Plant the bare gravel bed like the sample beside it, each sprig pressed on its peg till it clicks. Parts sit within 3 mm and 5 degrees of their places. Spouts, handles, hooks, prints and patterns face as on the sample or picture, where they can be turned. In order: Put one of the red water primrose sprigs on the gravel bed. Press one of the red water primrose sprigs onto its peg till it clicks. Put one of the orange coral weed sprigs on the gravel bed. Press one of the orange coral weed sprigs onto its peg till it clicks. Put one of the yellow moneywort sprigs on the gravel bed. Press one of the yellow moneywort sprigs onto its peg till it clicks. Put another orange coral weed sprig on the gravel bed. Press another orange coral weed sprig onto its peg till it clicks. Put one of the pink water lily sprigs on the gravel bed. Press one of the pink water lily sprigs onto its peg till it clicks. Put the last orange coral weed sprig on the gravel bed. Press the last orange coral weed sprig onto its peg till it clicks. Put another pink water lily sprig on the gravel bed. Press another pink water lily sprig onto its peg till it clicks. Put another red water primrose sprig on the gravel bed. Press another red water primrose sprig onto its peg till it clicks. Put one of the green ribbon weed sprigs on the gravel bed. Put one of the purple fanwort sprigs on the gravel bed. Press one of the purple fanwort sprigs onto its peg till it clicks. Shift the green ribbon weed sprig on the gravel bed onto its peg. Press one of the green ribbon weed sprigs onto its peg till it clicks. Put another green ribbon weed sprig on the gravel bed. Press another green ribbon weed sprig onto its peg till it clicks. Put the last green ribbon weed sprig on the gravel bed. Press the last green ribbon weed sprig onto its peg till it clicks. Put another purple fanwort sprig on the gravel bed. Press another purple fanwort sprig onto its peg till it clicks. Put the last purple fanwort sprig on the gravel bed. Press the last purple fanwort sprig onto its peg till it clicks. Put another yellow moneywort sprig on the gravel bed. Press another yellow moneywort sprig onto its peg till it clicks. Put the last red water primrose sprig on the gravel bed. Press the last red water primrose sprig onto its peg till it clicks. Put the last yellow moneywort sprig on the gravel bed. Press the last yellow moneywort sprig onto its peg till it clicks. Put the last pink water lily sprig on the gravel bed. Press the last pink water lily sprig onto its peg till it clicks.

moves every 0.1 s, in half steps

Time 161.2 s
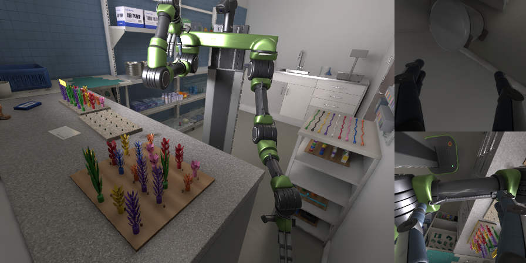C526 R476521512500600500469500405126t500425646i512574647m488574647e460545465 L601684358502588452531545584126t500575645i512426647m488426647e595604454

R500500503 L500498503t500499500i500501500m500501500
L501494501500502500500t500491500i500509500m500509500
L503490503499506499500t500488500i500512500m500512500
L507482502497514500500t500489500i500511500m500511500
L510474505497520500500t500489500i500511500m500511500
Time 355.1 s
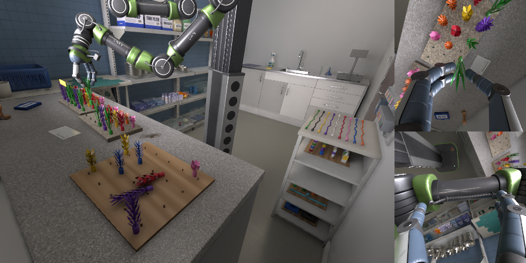C526 R443446561500600500409500458126t500425646i512574647m488574647e398470540 L386556452501600503480503402016t500517645i512483646m488484646e468533474

L503574500
L503554500
L503538500
L503524500
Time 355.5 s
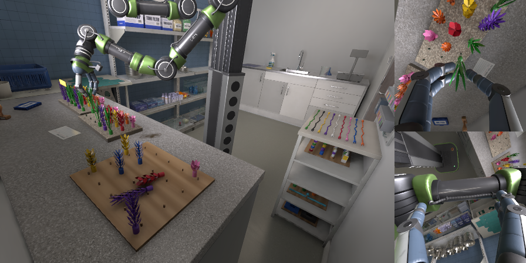C526 R443446561500600500409500458126t500425646i512574647m488574647e398470540 L386564452500600504480503402018t500518645i512483646m488483646e471535475

L503514500
hold
Li500505498m500506499
hold
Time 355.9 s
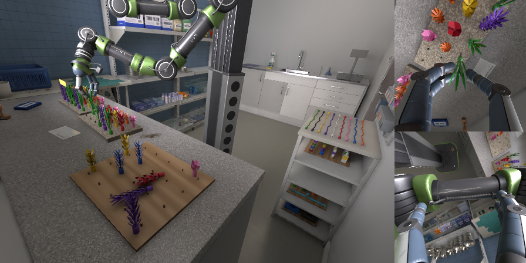C526 R443446561500600500409500458126t500425646i512574647m488574647e398470540 L386566452500600504480503402019t500518645i512482646m488483647e472536475

hold
hold
L504500499t500496499i500504498m500505498
L505500496
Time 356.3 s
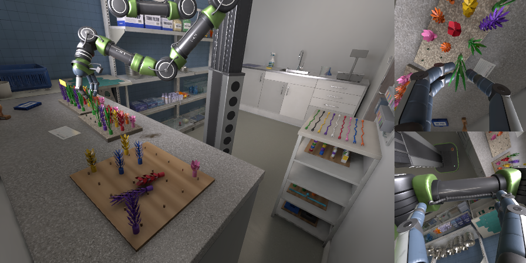C526 R443446561500600500409500458126t500425646i512574647m488574647e398470540 L386566452500600503480503402019t500519645i512482646m488483647e472536475

hold
hold
hold
hold
L501508502500500503500
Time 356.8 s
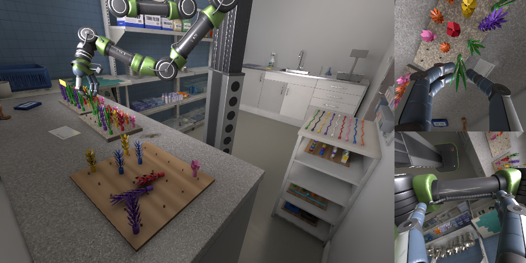C526 R443446561500600500409500458126t500425646i512574647m488574647e398470540 L386566452500600503480503402019t500519645i512482646m488483647e472536475

L500520500499500506500
L500534500
L501542502
L503540500
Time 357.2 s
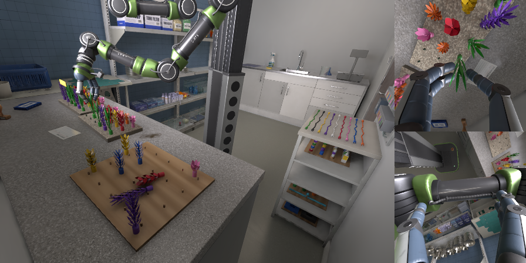C526 R443446561500600500409500458126t500425646i512574647m488574647e398470540 L385571452498600503480503402019t500519645i512482646m488483647e474537475

L503532500
L503524500
L503516500
L503510500
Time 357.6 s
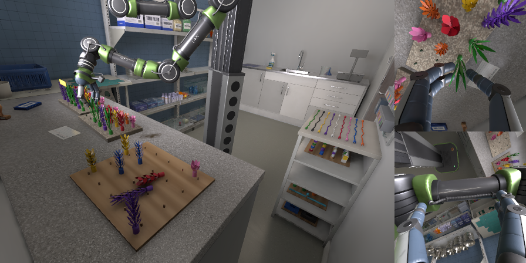C526 R443446561500600500409500458126t500425646i512574647m488574647e398470540 L386575452498600503480503402019t500519645i512482646m488483647e475538475

hold
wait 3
L504500499t500498500i500502500m500502500
Lt500499500i500501500m500501500
Lt500501500i500498500m500498500
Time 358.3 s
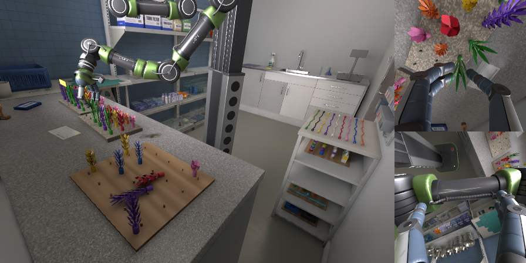C526 R443446561500600500409500458126t500425646i512574647m488574647e398470540 L386576452498600503480503402021t500520646i512482646m488482647e475538475

L504496499t500503500i500497500m500497500
L504478499t500504500i500496500m500496500
L503456500
L503436500m500496500
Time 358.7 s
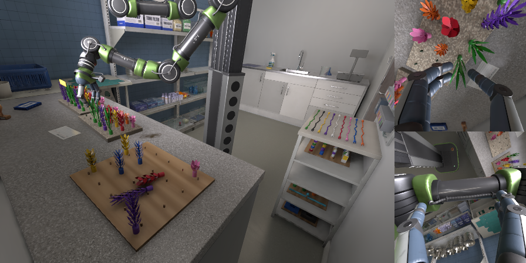C526 R443446561500600500409500458126t500425646i512574647m488574647e398470540 L386574452498600503480503402028t500523646i512478646m488479647e475538475

L503430500499500498500
L504442502i500499500
L501460502496500498500t500495500i500503501m500506500
Li500504501
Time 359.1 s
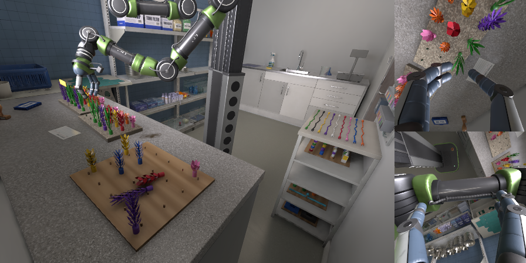C526 R443446561500600500409500458126t500425646i512574647m488574647e398470540 L386565452498600502480502402029t500523646i512478646m488477647e472536475

Lt500494500i500505500m500506499
L503494500497500497500t500494500i500506500m500507500
L503496500497500497500t500494500i500506500m500506500
Lt500494500i500506500m500505500
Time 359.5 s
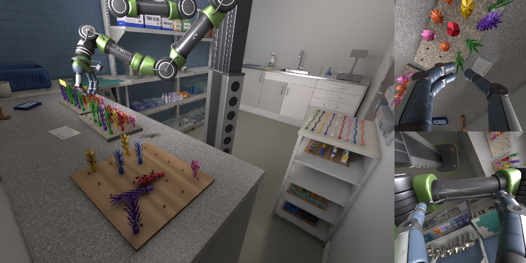C526 R443446561500600500409500458126t500425646i512574647m488574647e398470540 L386563452499600501480501402014t500516646i512484647m488485647e471535475

Lt500494500i500506500m500506500
L503500500t500494500i500506500m500506500
L503502500t500494500i500506500m500506500
L503506500t500495500i500506500m500506500
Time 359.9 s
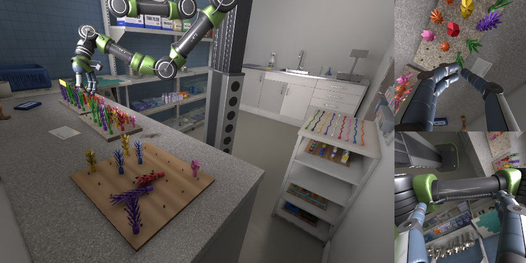C526 R443446561500600500409500458126t500425646i512574647m488574647e398470540 L386563452500600500480500402000t500509646i512491647m488492647e471535475

L503508500t500498499i500503499m500503499
L503508500t500494498i500505498m500505498
L503510500t500491496i500507497m500507497
L503514500t500489495i500508496m500509496
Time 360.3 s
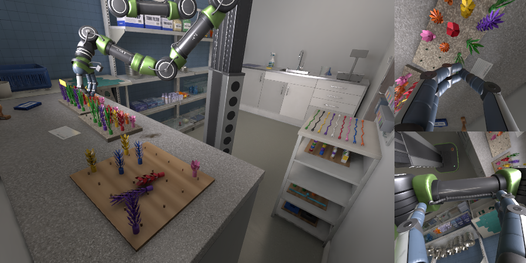C526 R443446561500600500409500458126t500425646i512574647m488574647e398470540 L386565452500600500480500402000t500504645i512495646m488496646e472536475

L504520502t500497499i500503499m500504499
L504524502t500499500i500501500m500502500
L505526503t500498499i500502499m500503499
L505528503t500494497i500505498m500505498
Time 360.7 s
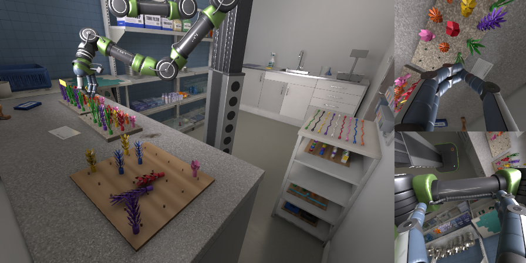C526 R443446562500600500409500458126t500425646i512574647m488574647e398470540 L386566452499600500480500402000t500503644i512496646m488497646e472536475

L504528502t500492496i500507497m500507497
hold
hold
hold
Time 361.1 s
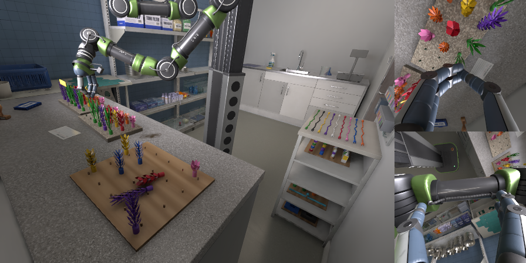C526 R443446562500600500409500458126t500425646i512574647m488574647e398470540 L386566452499600500480499402000t500503643i512497645m488498645e472536475

hold
L506510501i500505498
L507494499t500499499i500499500m500499500
L511480491t500513501i500487501m500487501
L519468476t500522502i500484501m500485501
L539466450i500481501m500481501
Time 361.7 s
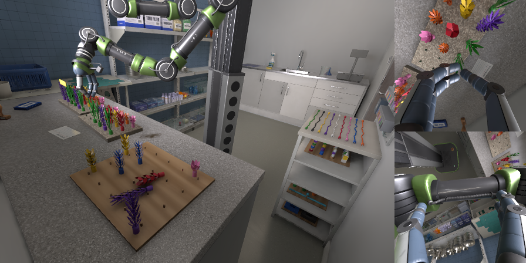C526 R442446561500600500409500458126t500425646i512574647m488574647e398470540 L386565451500600500480500402007t500513644i512488646m488489646e472536475

L559476424t500513501i500487501m500486501
L573490399500498500500
L580496386t500502500
L582500379500496500500
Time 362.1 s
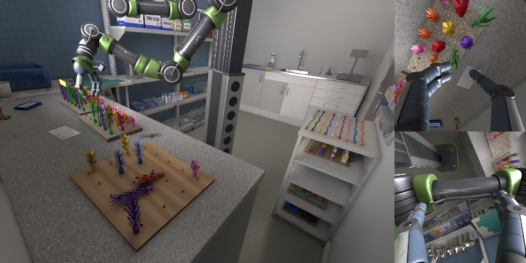C526 R443446562500600500409500458126t500425646i512574647m488574647e398469540 L396562437500600500481500402033t500526645i512476646m488476647e478540470

L584500375
L584500375
L585500376499498498500
L588500377499496498500
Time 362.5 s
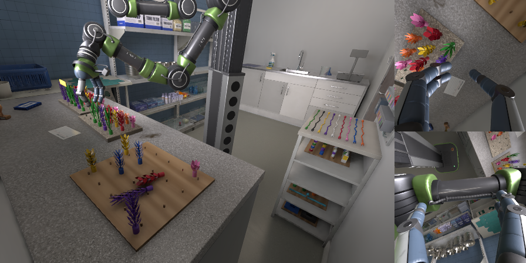C526 R443446561500600500409500458126t500425646i512574647m488574647e398470540 L409562417500600501482501402033t500526645i512476646m488476647e485543463

L588500377
L588498377498496501500
L585500376
L585500376498496501500
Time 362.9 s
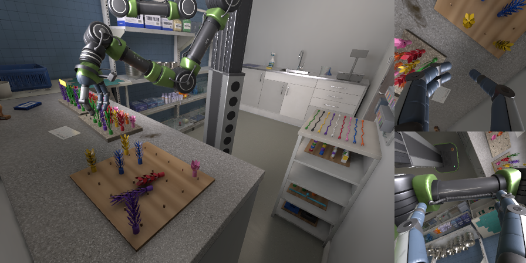C526 R443446561500600500409500458126t500425646i512574647m488574647e398470540 L422562398500600501484501401033t500526645i512476646m488476647e491544456

L585498376
L586498378499496498500
L586498378499496498500
L586500378
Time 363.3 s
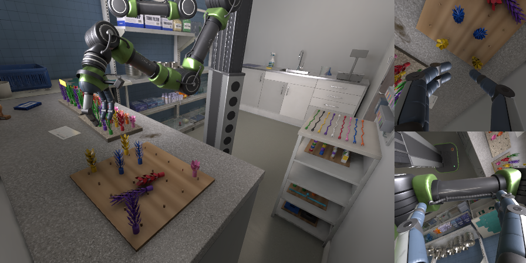C526 R443446561500600500409500458126t500425646i512574647m488574647e398470540 L435562378500600501486501401033t500526645i512476646m488476647e496544448

L586500378500496500500
L585498376498496501500
L586498378
L586498378497496500500
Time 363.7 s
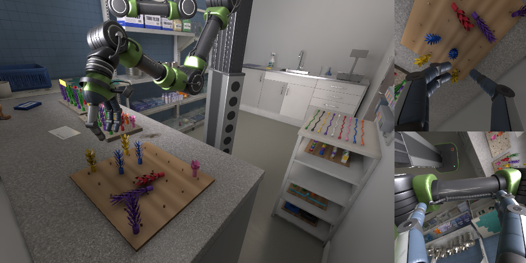C526 R443446561500600500409500458126t500425646i512574647m488574647e398470540 L448563358500600501488501401033t500526645i512476646m488476647e499541439

L586498378
L585498379
L585498379500496500500
L583498380
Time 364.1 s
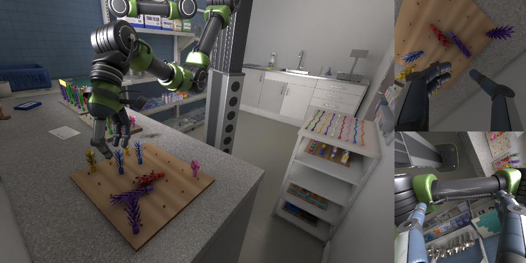C526 R443446561500600500409500458126t500425646i512574647m488574647e398470540 L462563339500600501490501401033t500526645i512476646m488476647e502536428

L580498386
L573498397497498500500
L564500411
L548510435
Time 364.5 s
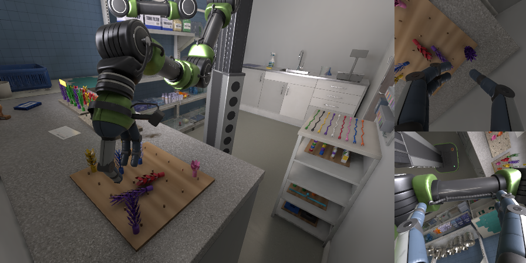C526 R443446561500600500409500458126t500425646i512574647m488574647e398470540 L473563321500600501491501400033t500526645i512476646m488476647e506528417

L531522459
L516526482
L508524494
L503516500
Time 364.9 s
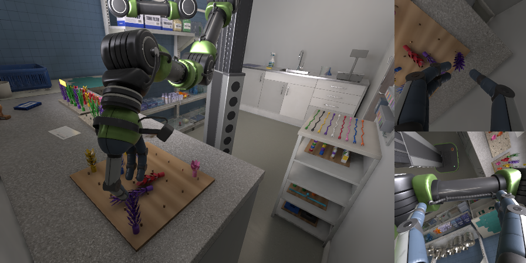C526 R443446561500600500409500458126t500425646i512574647m488574647e398470541 L477567316500600500491500400033t500526645i512476646m488476647e507525414

hold
hold
L503500503
hold
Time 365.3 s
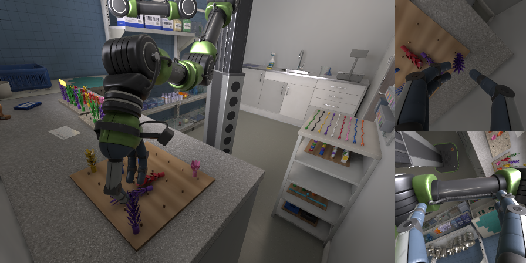C526 R443446561500600500409500458126t500425646i512574647m488574647e398470541 L477568316500600500491500400033t500526645i512476646m488476647e507526414

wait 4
L499496506
L498496507
hold
hold
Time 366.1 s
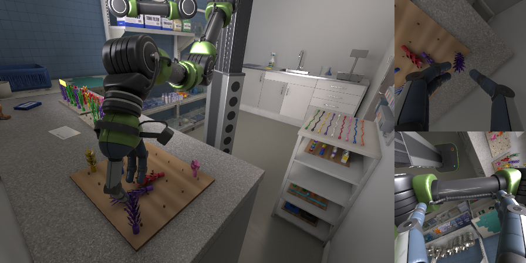C526 R443446561500600500409500458126t500425646i512574647m488574647e398470541 L477568316500600500491500400033t500526645i512476646m488476647e507526414

hold
hold
L501518504
L499542506
L499564506
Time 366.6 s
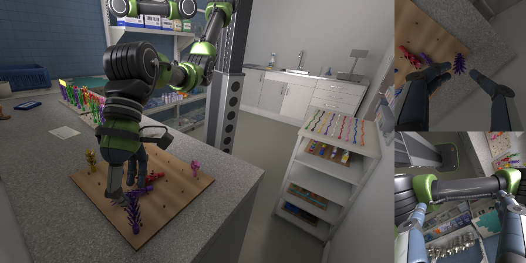C526 R443446561500600500409500458126t500425646i512574647m488574647e398470540 L477572316500600500491500400033t500526645i512476646m488476647e507526415

L499570506t500496500i500504500m500504500
L501562504t500495500i500505500m500505500
L501546504t500495500m500505500
L501526502t500495500i500505500m500505500
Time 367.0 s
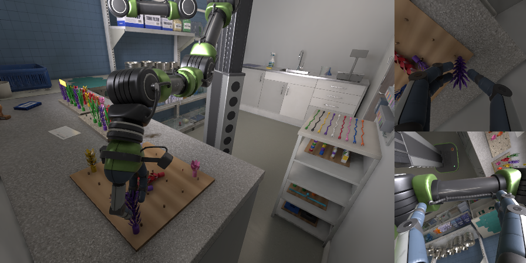C526 R443446561500600500409500458126t500425646i512574647m488574647e398470540 L477582316500600500491500400024t500521645i512480646m488480647e507527416

L501512502t500495500i500505500m500505500
Lt500498499i500502499m500502499
Lt500495498i500503499m500504499
Lt500494497i500504498m500504498
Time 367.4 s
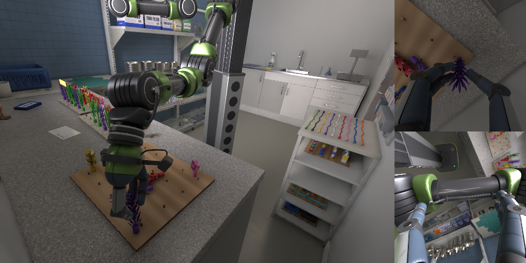C526 R443446561500600500409500458126t500425646i512574647m488574647e398470540 L477583316500600500491500400019t500518645i512482646m488483646e507527416

Lt500494498
Li500505499m500505499
Lm500504499
L501496504
L501486504
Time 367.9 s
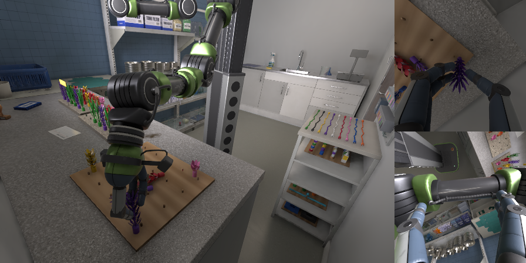C526 R443446561500600500409500458126t500425646i512574647m488574647e398470540 L477583316500600500491500400017t500517644i512483646m488483646e507527416

L499472506
L494450512
L486432524
L471424547m500504499
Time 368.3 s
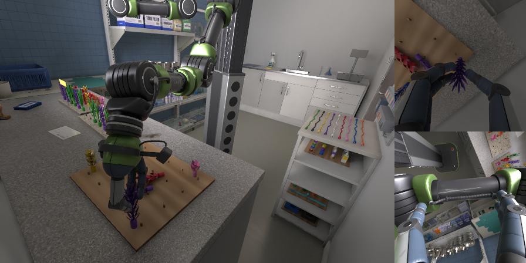C526 R443446561500600500409500458126t500425646i512574647m488574647e398470540 L476577317500600500491500400017t500517644i512483646m488484646e507528417

L454424571
L439432593
L428444608501502502500
L423456617
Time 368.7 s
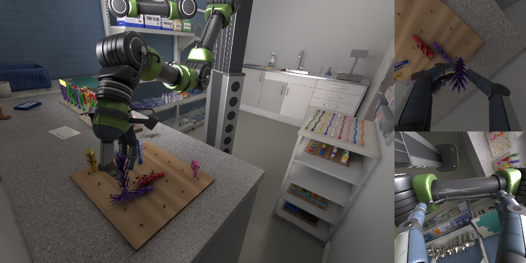C526 R443446561500600500409500458126t500425646i512574647m488574647e398470541 L467566330500600499491499400016t500517644i512483646m488484646e504533424

L421464621503502500500
L419470623
L418470621503502500500i500504499
L417472622
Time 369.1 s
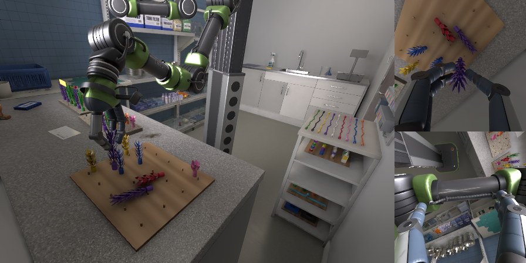C526 R443446561500600500409500458126t500425646i512574647m488574647e398470540 L454561348500600500490500401016t500517644i512483646m488484646e500538433

L418472624
L418470624503502500500
L419470623
L418470621502504499500
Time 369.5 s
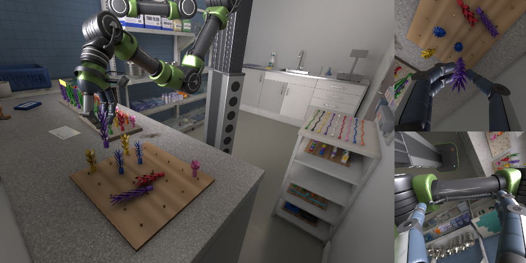C526 R443446561500600500409500458126t500425646i512574647m488574647e398470540 L441557367500600501489501401016t500517644i512483646m488484646e495540441

L417472622
L417472622501504502500
L419472623
L419472623
